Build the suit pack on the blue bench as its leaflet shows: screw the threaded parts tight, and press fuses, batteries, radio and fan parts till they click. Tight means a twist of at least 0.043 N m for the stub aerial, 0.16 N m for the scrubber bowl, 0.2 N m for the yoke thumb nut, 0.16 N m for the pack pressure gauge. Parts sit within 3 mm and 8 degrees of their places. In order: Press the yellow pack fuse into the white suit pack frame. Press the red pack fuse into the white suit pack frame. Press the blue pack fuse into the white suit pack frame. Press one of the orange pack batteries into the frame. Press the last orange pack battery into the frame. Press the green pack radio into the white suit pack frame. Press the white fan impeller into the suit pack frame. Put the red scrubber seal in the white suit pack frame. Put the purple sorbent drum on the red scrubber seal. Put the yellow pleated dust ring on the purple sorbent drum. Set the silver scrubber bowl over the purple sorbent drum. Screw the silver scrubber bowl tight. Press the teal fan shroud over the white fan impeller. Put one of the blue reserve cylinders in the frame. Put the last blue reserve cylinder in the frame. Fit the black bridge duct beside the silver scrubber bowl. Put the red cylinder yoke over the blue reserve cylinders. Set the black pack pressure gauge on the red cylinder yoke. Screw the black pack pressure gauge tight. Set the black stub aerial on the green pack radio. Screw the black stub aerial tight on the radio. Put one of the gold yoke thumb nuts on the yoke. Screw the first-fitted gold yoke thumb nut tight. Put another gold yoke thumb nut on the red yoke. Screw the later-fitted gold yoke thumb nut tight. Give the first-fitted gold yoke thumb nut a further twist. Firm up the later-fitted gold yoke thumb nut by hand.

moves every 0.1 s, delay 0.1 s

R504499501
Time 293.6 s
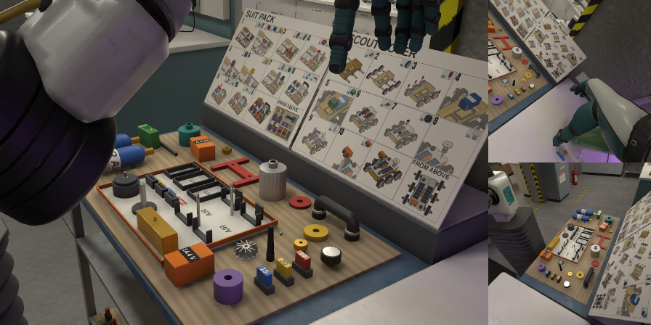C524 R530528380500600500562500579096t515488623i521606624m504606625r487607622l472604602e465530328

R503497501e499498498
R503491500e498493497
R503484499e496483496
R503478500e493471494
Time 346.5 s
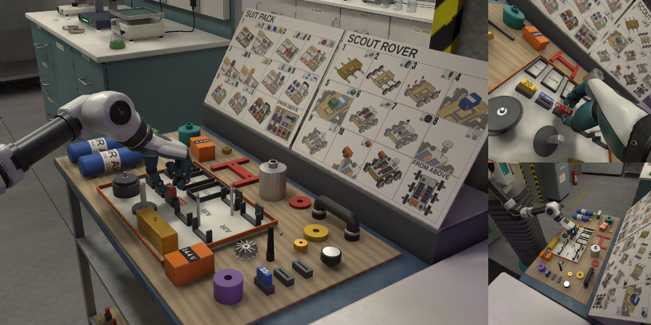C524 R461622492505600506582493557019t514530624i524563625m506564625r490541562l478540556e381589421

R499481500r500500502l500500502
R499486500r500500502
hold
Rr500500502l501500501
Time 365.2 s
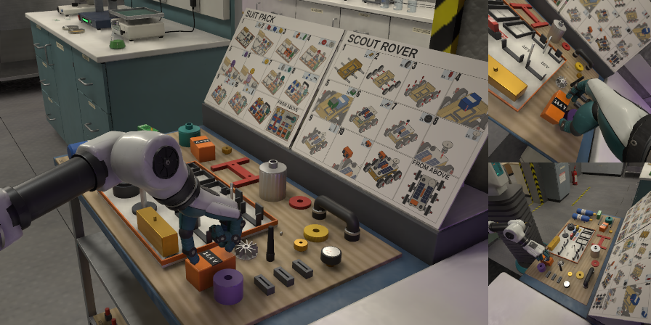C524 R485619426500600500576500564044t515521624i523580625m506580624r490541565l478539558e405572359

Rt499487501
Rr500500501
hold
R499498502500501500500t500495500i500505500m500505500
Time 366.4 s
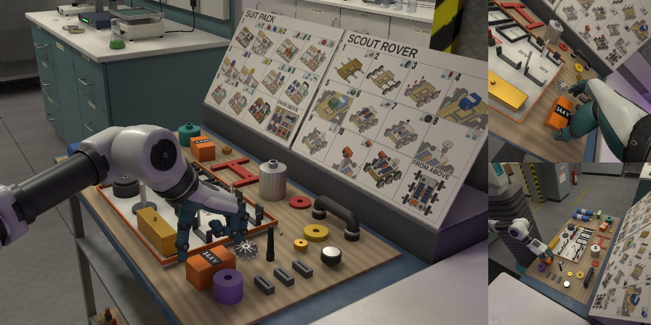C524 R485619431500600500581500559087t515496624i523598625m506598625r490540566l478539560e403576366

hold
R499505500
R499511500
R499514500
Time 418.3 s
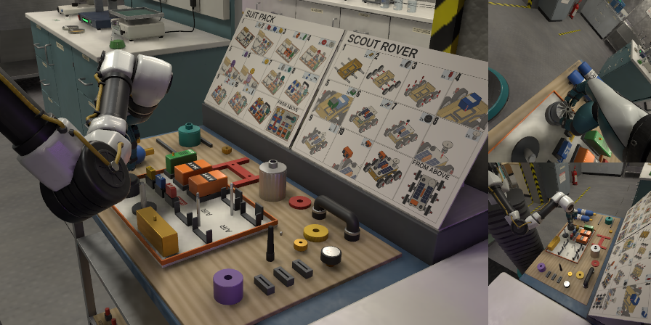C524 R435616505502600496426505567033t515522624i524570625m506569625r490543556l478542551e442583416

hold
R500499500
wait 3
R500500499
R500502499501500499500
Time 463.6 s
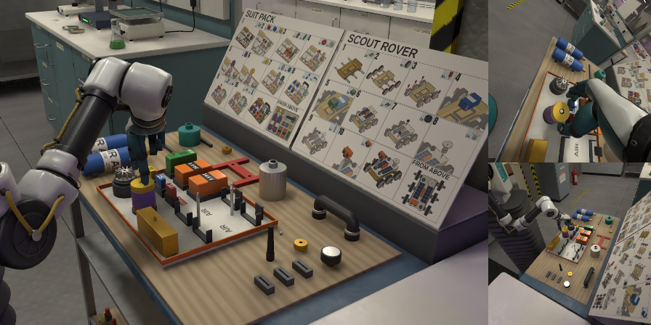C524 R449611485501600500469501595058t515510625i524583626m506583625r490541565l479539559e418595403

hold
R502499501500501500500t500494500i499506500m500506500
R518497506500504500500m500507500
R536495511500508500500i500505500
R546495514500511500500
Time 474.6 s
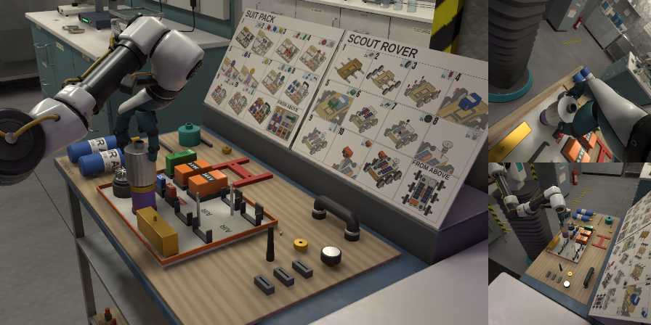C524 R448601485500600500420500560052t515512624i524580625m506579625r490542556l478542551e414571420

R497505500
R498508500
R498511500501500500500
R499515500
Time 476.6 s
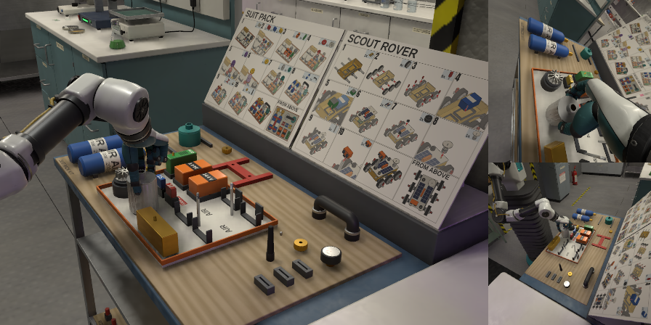C524 R448617485501600500518500598052t515513624i525580626m506580625r490543556l478542551e399579398

R499499500500550499500i498488499
R499499501500551499500
R499499501499551500500
R499499500499551500500
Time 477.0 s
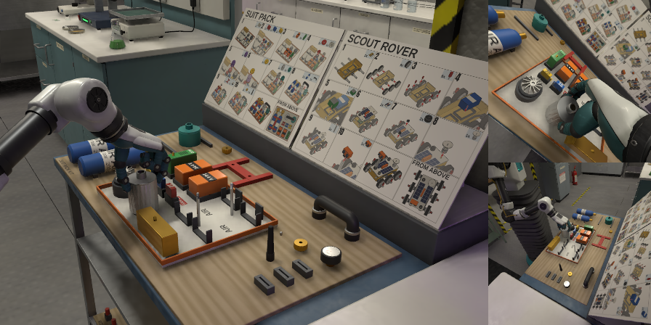C524 R448617485501600500585500553052t515512624i524580626m506580625r490543556l478542551e377594415

R499499500499551500500
R499499500499550500500
R498499501499550500500
R498499501499551500500
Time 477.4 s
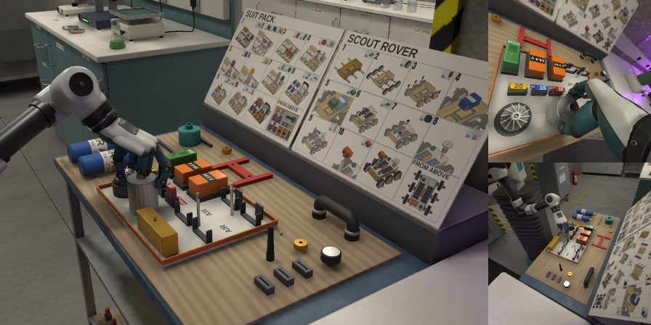C524 R448617485500600499598500482052t516512624i524580626m506579625r490543556l478542551e369595437

R499499501499551500500
R499499500499547500500
R499498500499529500500
R499498500500511501500
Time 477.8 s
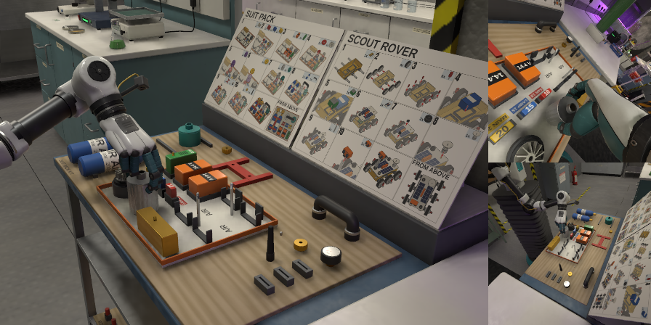C524 R448617485500600499570499428052t515512624i524579626m506579625r490543556l478542551e374590451

R498498500500502501500
hold
hold
R499499500500499500500t501517498i499492499m500492498
Rt500506500i500497500m500497500
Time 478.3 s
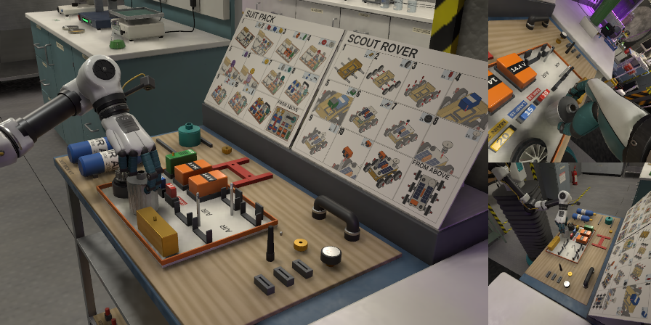C524 R448617485499600499568500427052t515512624i524580626m506579625r490543556l478542551e374590451

R498499500500498500500t500499500i500501500m500501500
R499499500500495500500t500497500i500503500m500503500
R499499501500478500500t500495500i500505500m500505500
R499499500501460500500t499494500i500507500m500508500r500498503l500498504
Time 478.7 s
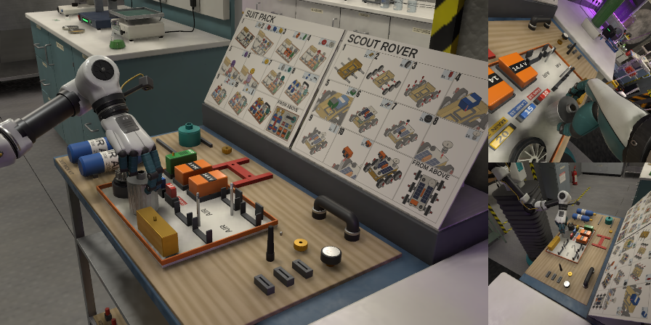C524 R448617485499600499574500432058t515509625i524582626m506582626r490543556l478542551e372591448

R498498499501451500500t500497500i500505500m500505500r500498506l500499503
R498498499500449500500r500499504l501498506
R499498500500449499500t500501500r500500502l501499503
R500498500501449499500r500500502l500500503
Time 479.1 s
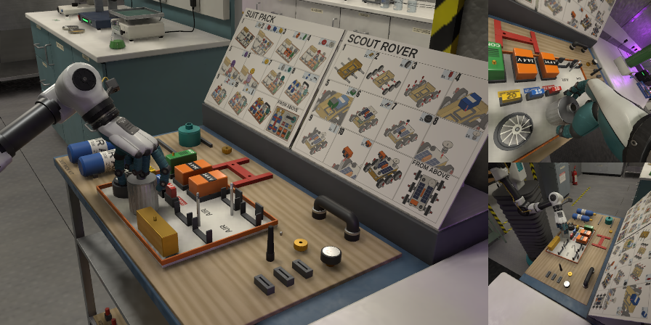C524 R448617485499600498599501487067t515506625i524588626m506588626r490541561l478540554e369595436

R500498500501449500500i500499500l500500502
R499498500501449501500r500500502l501499502
R499498501501449501500r500500502l501499502
R498498501501449501500r500500502
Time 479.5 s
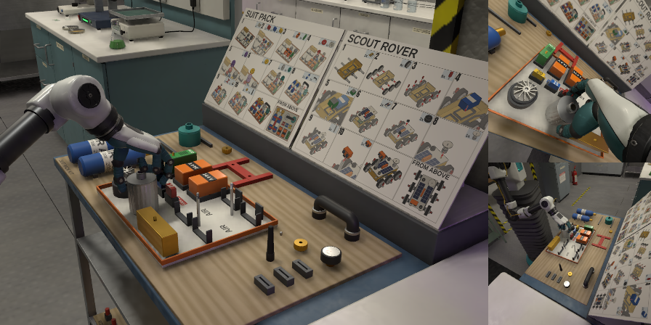C524 R448617485501600498575501566066t515506625i524587626m506588626r490541563l479539558e383590408

R498498501501450501500r500500502
R499498500501450501500
R500498501501449501500r500499501
R500498501500449501500
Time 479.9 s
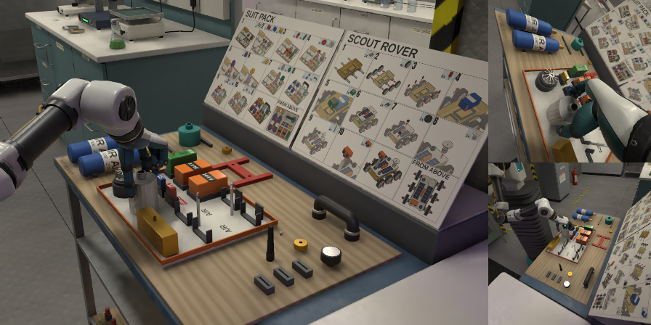C524 R448617485501600499519501598066t515506625i524587626m506588626r490541565l479539559e397581399

R500497501500449501500
R500497501500449501500
R500497501500449501500
R499497501500452501500
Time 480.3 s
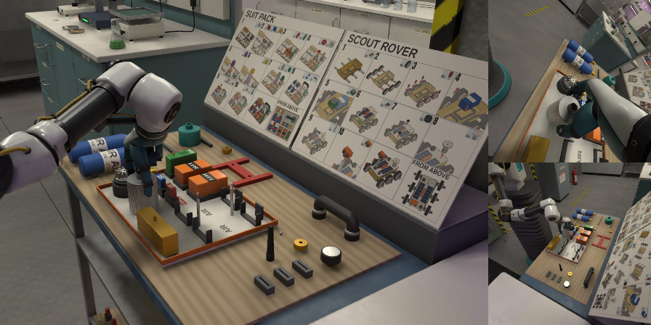C524 R448617485501600500439501580066t515506625i524587626m506588626r490540566l479539559e408577417

R498497500500470501500
R498497500499488501500
hold
hold
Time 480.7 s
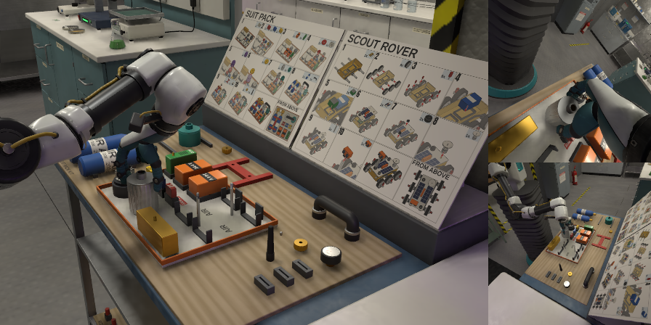C524 R448617485500600500415500553066t515506625i524587626m506588626r490540566l479539559e409576426

hold
hold
R499498500500501500500t500504500i500497500m500495500
R499499500500502500500
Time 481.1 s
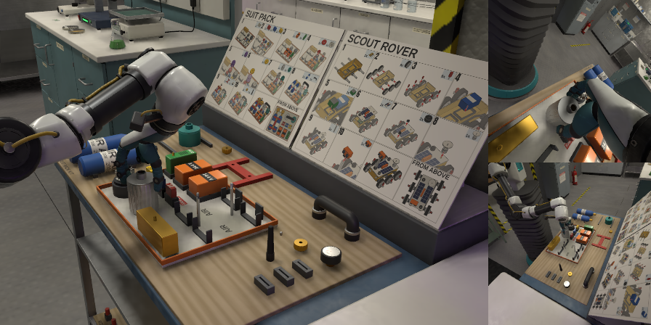C524 R448617485500600500415500553066t515506625i524587626m506588626r490540566l479539559e409576426

R499499499500502500500t500504500m500495500
R498498499500502500500t500504500i500497500m500495500
Rt500504500i500496500m500495500
R499498500500505499500t500499500m500499500
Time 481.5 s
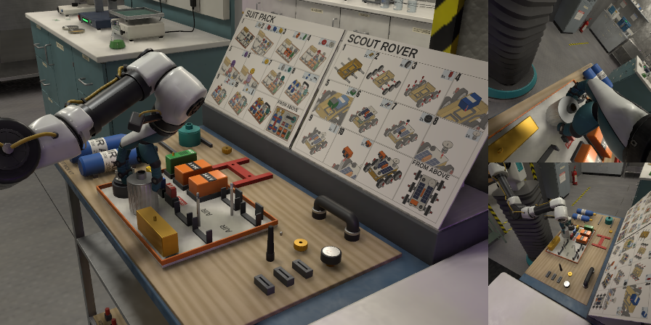C524 R448617485500600500416500555057t515511625i524583626m506582626r490540566l479539559e409576425

R499499500500522499500i500496500
R499499499500540500500t500500499i500500499m500498499
R499499499500549500500t500509499i499496499m500495498r500500499
R499498499501551500500t501517498i499492499m500491498r500500497l500500498
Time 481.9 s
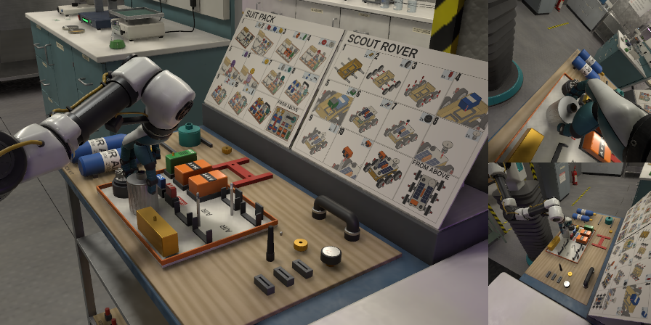C524 R448617485500600499444501583056t515510624i524581625m506582626r490540566l479539559e408577415

R499498500501551499500t501520498i499489499m500488498l501500497
R499498501500551499500r500500497
R499498501501551499500r500500497l501501497
R499498501501550499500r500500497
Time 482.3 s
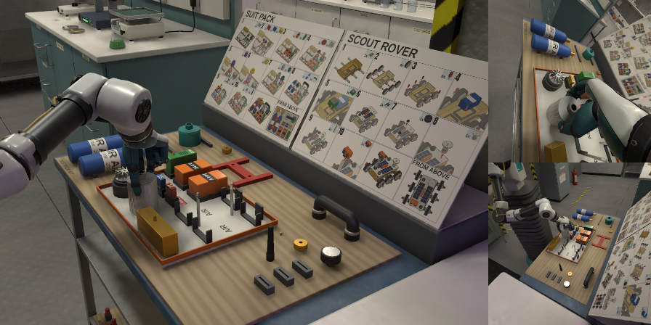C524 R448617485500600499516501599052t515513624i525580625m507581626r490540562l480539556e400579399

R499498501500550499500i498490499m499488497r500500497l500500498
R500498500500551500500r500500497l500500498
R500498500500551500500
R499498500499551499500
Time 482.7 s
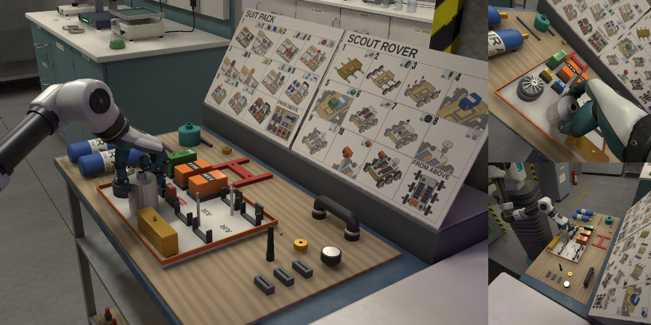C524 R448617485499600501579501562052t516513624i524580625m506581625r491540559l479539553e382591408

R499498500499551499500r499501498l500501499
R499498500499550499500
R499498500499550500500
R499498500499551500500t500519497m500489498r500502499l500501499
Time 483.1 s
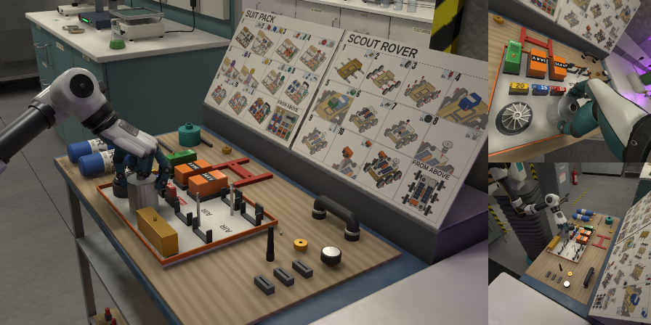C524 R448618485499600501600501492052t516513624i524580625m506581625r490541557l479540552e369595431

R499498500499551500500
R499498500499547500500
R499498499499529499500
R498498499499511499500
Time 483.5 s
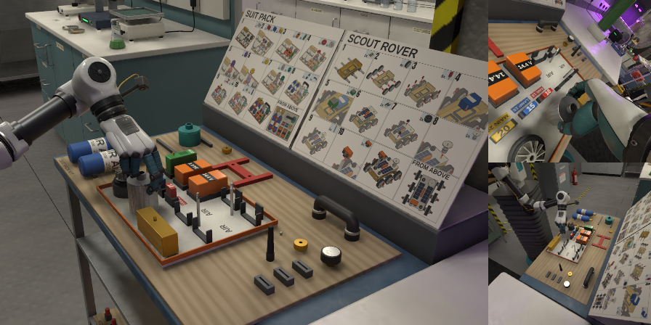C524 R448618485499600501571501430052t515513624i524580625m506581626r490542556l478541551e373591448

hold
hold
Rt500514498i499493499m500492498
R499498500500498500500t500505500i500498500m500497500
Rt500499500i500501500m500501500
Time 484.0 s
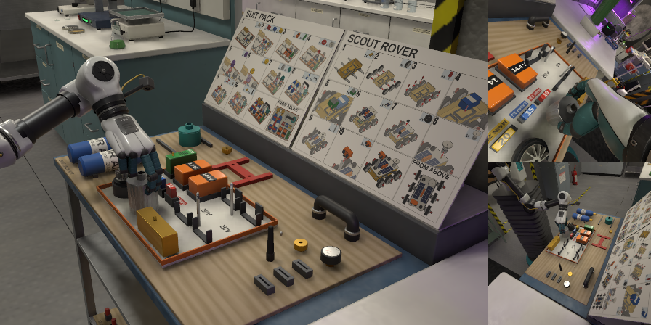C524 R448618485500600500568500427052t516513624i524580625m506580626r490542556l478541551e374590450

R498498500500495500500t500497500i500503500m500503500
R498498500500478500500t500495500i500505500m500505500
R499499500500459500500t499494500i500507500m500506500r500500503l500499501
R499499499500450500500t499496500i500504500r500499504l500498505
